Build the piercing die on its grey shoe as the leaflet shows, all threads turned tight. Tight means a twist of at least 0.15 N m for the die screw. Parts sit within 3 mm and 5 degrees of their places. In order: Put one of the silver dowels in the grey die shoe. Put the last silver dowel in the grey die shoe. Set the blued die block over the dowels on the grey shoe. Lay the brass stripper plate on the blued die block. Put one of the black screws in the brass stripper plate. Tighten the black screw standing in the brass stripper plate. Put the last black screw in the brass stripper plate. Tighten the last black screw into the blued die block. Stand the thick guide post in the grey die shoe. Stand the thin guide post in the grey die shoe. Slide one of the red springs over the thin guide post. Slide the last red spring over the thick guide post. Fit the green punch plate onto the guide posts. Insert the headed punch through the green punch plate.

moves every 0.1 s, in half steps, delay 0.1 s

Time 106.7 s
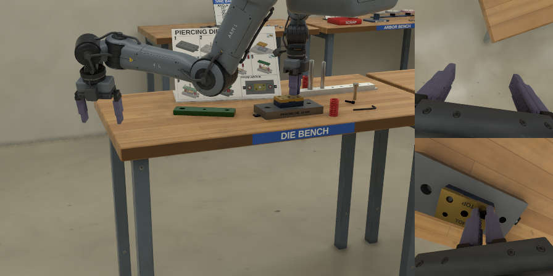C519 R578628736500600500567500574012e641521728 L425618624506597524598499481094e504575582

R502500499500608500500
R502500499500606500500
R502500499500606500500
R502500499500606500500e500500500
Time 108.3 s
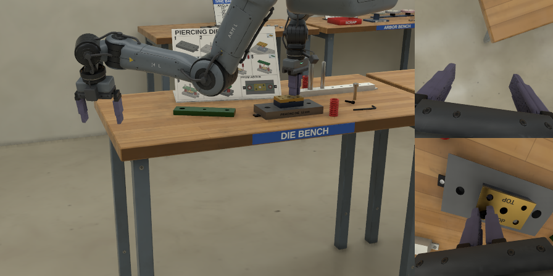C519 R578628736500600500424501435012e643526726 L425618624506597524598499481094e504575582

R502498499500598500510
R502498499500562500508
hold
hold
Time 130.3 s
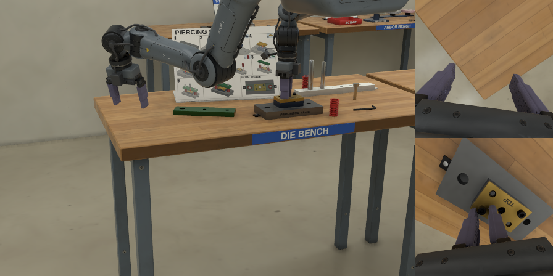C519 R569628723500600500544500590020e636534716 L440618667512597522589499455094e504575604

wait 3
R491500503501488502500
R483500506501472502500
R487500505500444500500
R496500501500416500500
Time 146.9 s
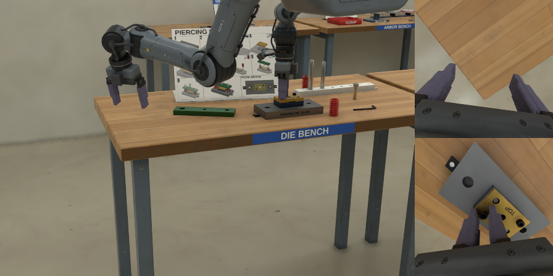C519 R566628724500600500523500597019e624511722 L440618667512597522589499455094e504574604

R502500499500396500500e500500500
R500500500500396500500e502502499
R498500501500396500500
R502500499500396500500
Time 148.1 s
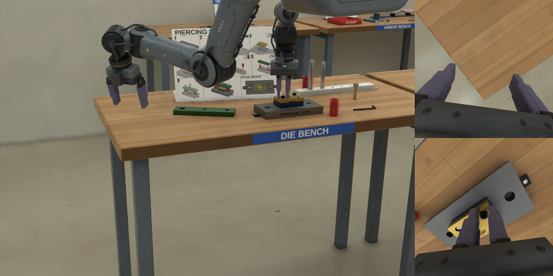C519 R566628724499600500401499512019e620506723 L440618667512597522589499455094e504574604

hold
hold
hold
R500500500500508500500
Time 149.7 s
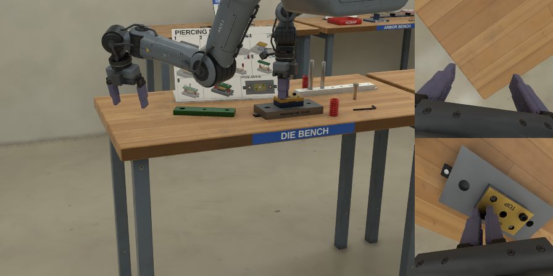C519 R566628724500600500558500581011e629521721 L440618666512597522589499455094e504574604

R500500500500606500500
R500500500500606500500
R501500502500606500500
R501500502498606501500
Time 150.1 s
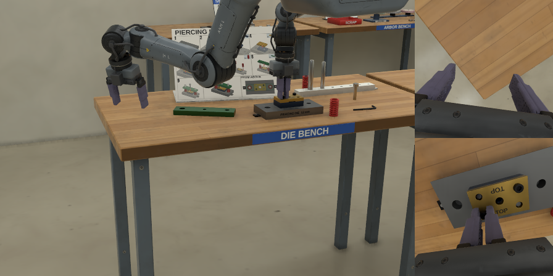C519 R566628724500600500599500514011e631525720 L440618667512597522589499455094e504575604

R501500502498606501500
R501500502500608500500e506514494
R501498502500608500500
R501498502500606500500
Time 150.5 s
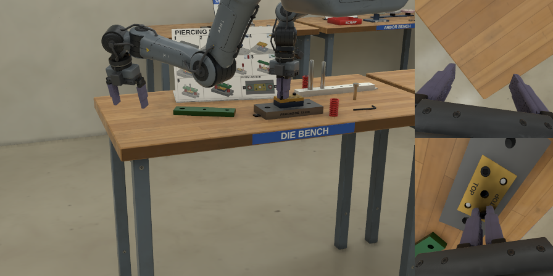C519 R566628724500600500578500437011e633529718 L440618666512597522589499455094e504575604

R501498502500606500500
R501498502500606500500
R501498502500606500500
R502498499500606500500e503508497
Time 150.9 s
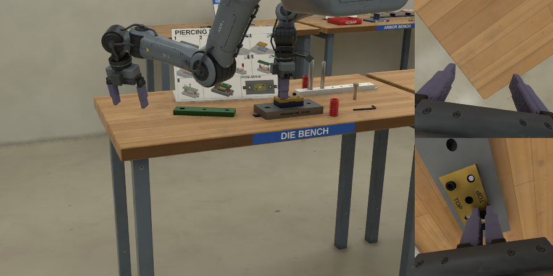C519 R566628724499600500509500400011e634534716 L440618666512597522589499455094e504574604

R502498499500608500500e499496503
R502498499498608501500
R502498499498606501500e501494502
R502498499498606501500
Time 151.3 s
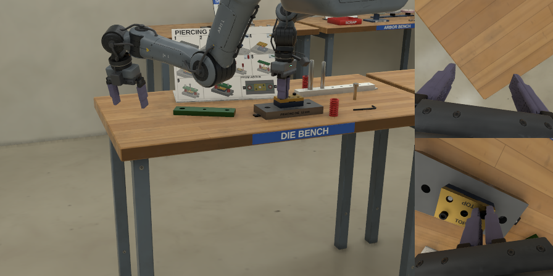C519 R566628724499600500433500426011e635535716 L440618667512597522589499455094e504575604

R502498499500606500500e501506497
R502498499500600500510
R500498500498562501508
hold
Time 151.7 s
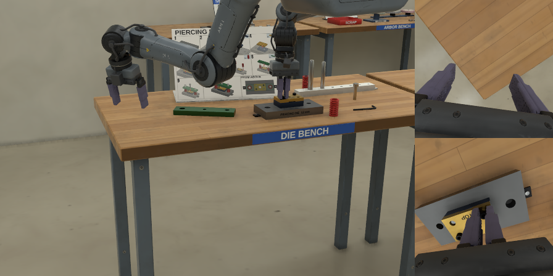C519 R566629724500600500400500491011e635536715 L440618667512597522589499455094e504575604

R500498500500502500500
hold
hold
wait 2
R500500500500454500500
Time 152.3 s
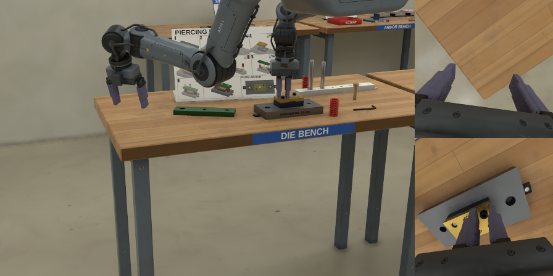C519 R566628724499600500400500494019e635536715 L440618667512597522589499455094e504574604

R500500500500410500500
R500500500500394500500
R502500499500394500500e495478510
R500500500500394500500
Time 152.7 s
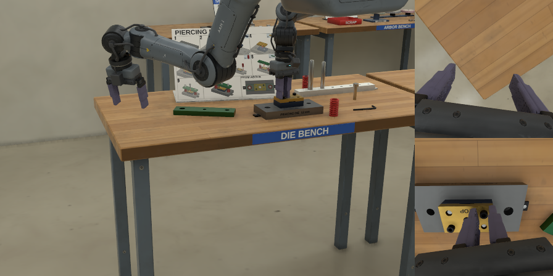C519 R566628724500600500417500444019e635534716 L440618667512597522589499455094e504574604

R500498500502394499500
R500500500502394499500
R500500500500392500500e494478508
R500500500500392500500
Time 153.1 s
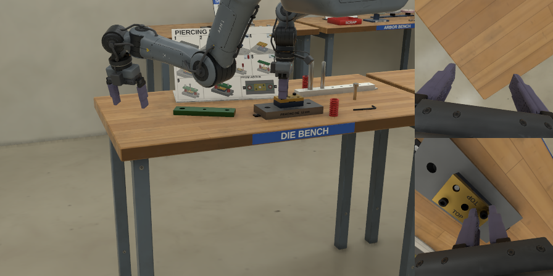C519 R566628724500600501484500401019e634530718 L440618667512597522589499455094e504575604

R500498500500394500500
R500500500500394500500
R500500500500394500500e490476508
R500500500500394500500
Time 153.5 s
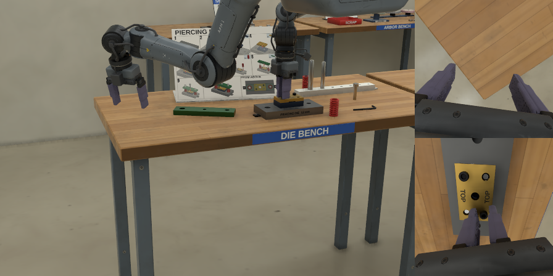C519 R566628724499600500561500421019e632526719 L440618667512597522589499455094e504575604

R500500500502392499500
R499500498502394499500
R500500500500394500500
R501500502500394500500e489474506
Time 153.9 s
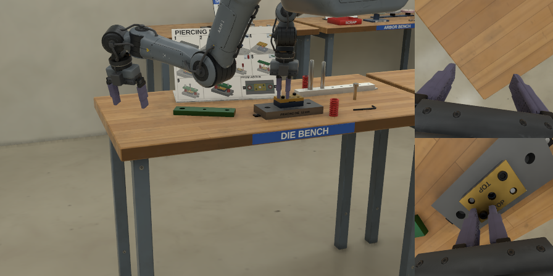C519 R566628724500600500599500489019e630521721 L440618667512597522589499455094e504575604

R500500500500394500500
R498498501500392500500
R500500500500392500500
R500500500500394500500e482472504
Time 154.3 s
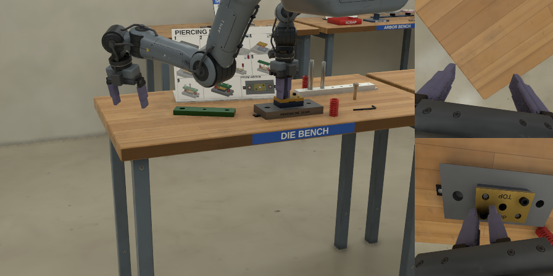C519 R566628724500600500576500565019e627516722 L440618667512597522589499455094e504575604

R500500500500394500500
R498498501501394502500e494484502
R500500500500394500500
R502500499502394499500e500502500
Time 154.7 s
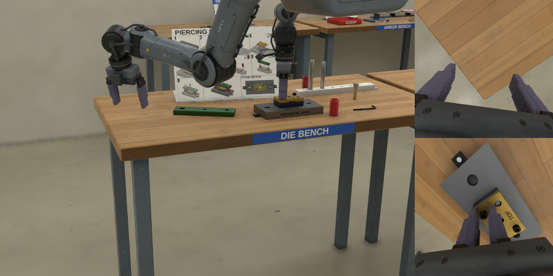C519 R566628724499600500505500600019e624511722 L440618667512597522589499455094e504575604

R500500500500394500500e502504499
R502500499500394500500e506504500
R498500501500392500500
R500500500500392500500
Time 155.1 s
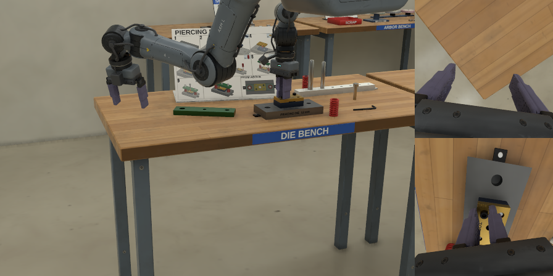C519 R566628724499600500431499572019e624511722 L440618667512597522589499455094e504575604

R498498501500400500500
R502500499500440500500
R500500500500480500500
hold
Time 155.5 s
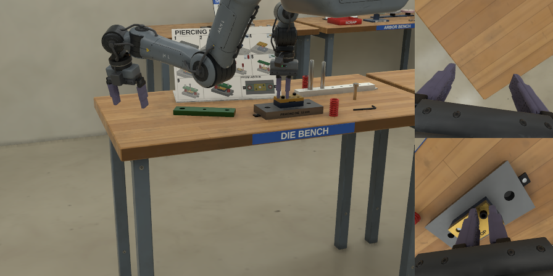C519 R566628724499600500401499514019e621508723 L440618667512597522589499455094e504575604

R500500500500500500480
hold
hold
hold
hold
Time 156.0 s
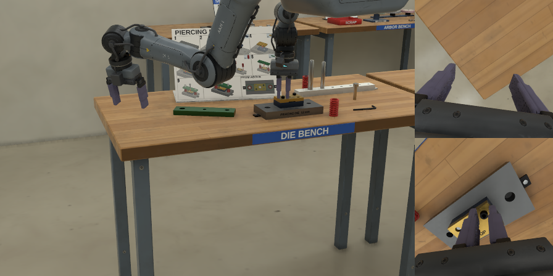C519 R566628724499600500401499512019e621508723 L440618667512597522589499455094e504575604

hold
R501500502500508500500
R500500500500546500500
R500500500500586500500
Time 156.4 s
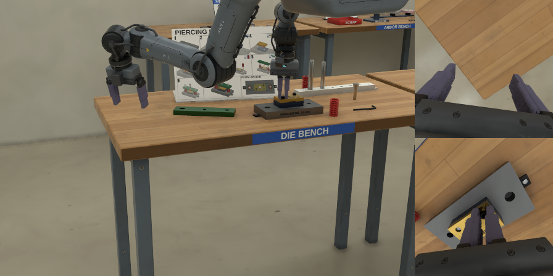C519 R566628724499600500401499515012e621508723 L440618667512597522589499455094e504575604

R500500500500602500500
R500500500500606500500
R500500500500606500500
R500500500500606500500
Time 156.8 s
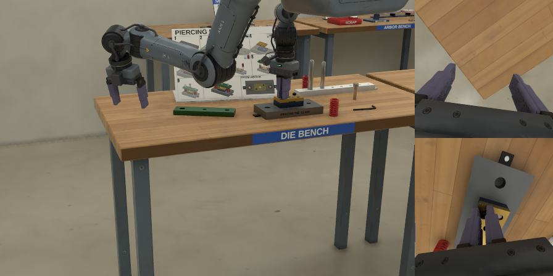C519 R566628724499600500435499576012e625513722 L440618667512597522589499455094e504575604

R500500500498606501500
R500500500498606501500e511518496
R500500500500606500500
R500500500500608500500
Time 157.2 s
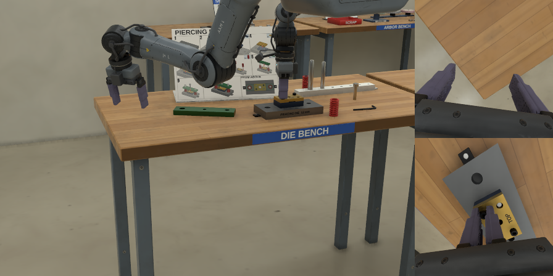C519 R566628724499600500511500599012e628518721 L440618666512597522589499455094e504575604

R500500500500608500500
R500500500498606501500
R500500500498606501500
R500500500500606500500e509516495
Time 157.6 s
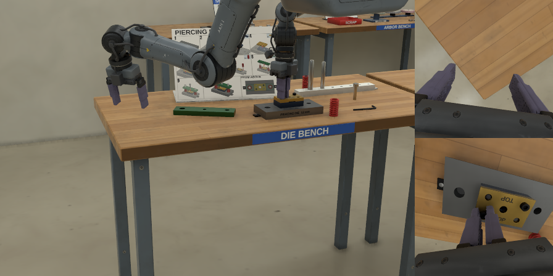C519 R566628724500600500580500560012e631523720 L440618667512597522589499455094e504574604

R500500500500606500500
R500500500500606500500
R500500500500606500500
R500500500500608500500
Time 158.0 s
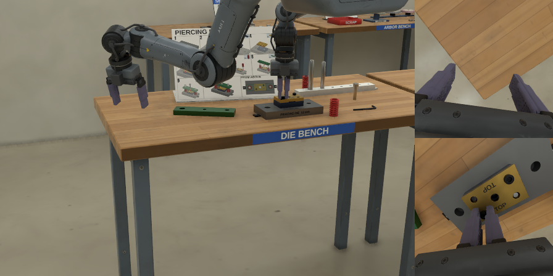C519 R566628724500600500599500484012e632528719 L440618667512597522589499455094e504575604

R500500500498608501500e509512495
R500498500499606503500
R500498500500606500500
R500498500500606500500
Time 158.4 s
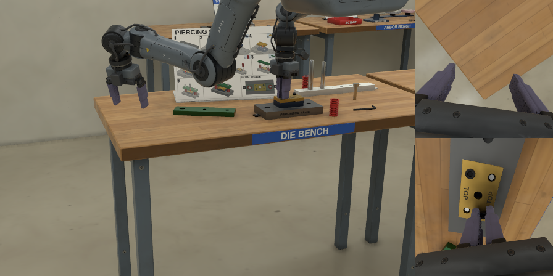C519 R566628724499600500556501417012e634531717 L440618667512597522589499455094e504575604

R500498500500606500500
R500498500498606501500e500500500
R500498500498606501500
R500498500500608500500e502502499
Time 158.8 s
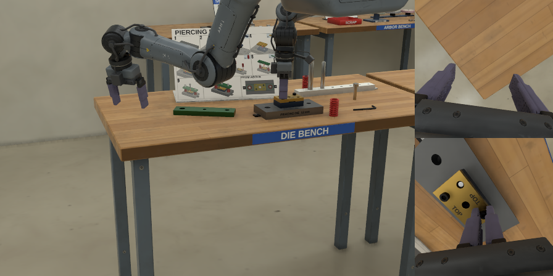C519 R566628724499600500478500402012e635534716 L440618666512597522589499455094e504575604

R500498500500608500500e499496503
R500498500498606501500
R500498500498606501500
R500498500500600500510e504512494
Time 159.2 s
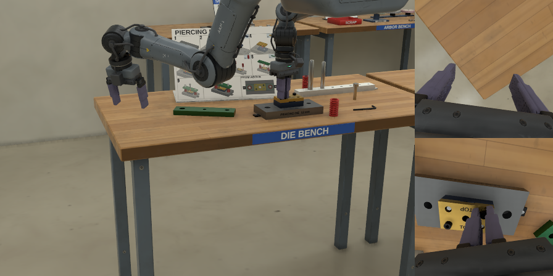C519 R566628724500600500414500449012e635535716 L440618667512597522589499455094e504575604

R500498500500562500508
hold
hold
R501498502500500500500
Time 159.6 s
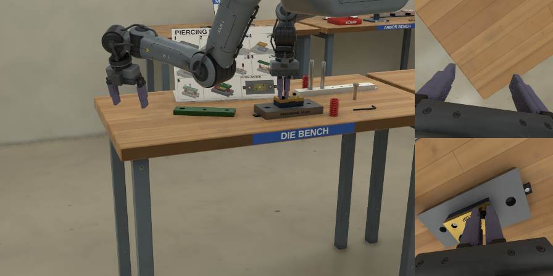C519 R566628724500600500400500494012e635537715 L440618667512597522589499455094e504575604

hold
hold
hold
R499500498500454500500
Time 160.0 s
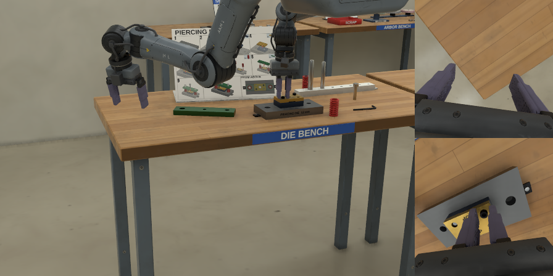C519 R566628724500600500400500494020e635537715 L440618667512597522589499455094e504575604

R499500498500408500500
R500500500500392500500
R501500502500390500500e497478510
R500500500500390500500
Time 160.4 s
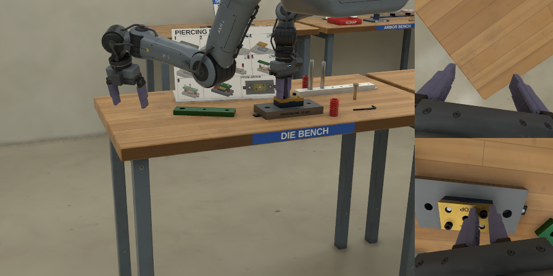C519 R566628724500600500424500435020e635535716 L440618667512597522589499455094e504575604

R500500500500392500500
R500500500500392500500
R500500500502390499500e494476508
R500498500502390499500
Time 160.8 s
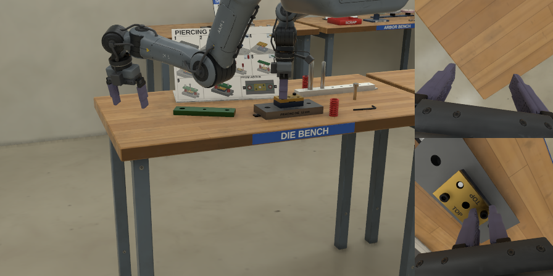C519 R566628724500600500497500400020e634531718 L440618667512597522589499455094e504575604

R500498500500390500500
R500500500500390500500
R500500500500392500500e492478507
R500500500500392500500
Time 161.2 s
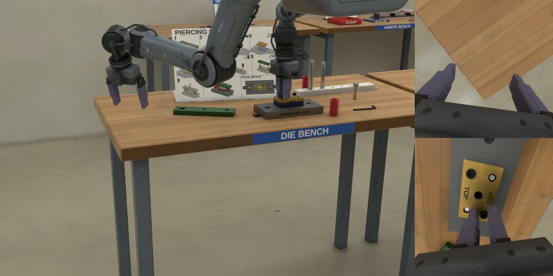C519 R566628724500600500572500431020e632526719 L440618667512597522589499455094e504575604

R498500501500390500500
R500500500500390500500
R500500500500390500500e487474506
R500500500502392499500
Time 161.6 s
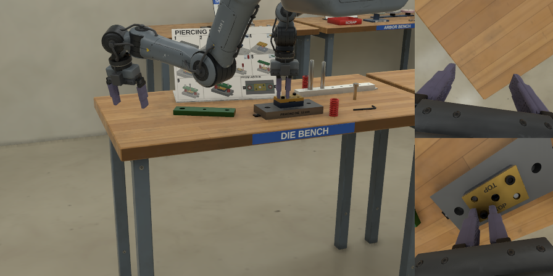C519 R566628724500600500600500507020e630522721 L440618667512597522589499455094e504574604

R500498500503392501500
R499500498500390500500
R500500500500390500500e485470505
R498500501500392500500
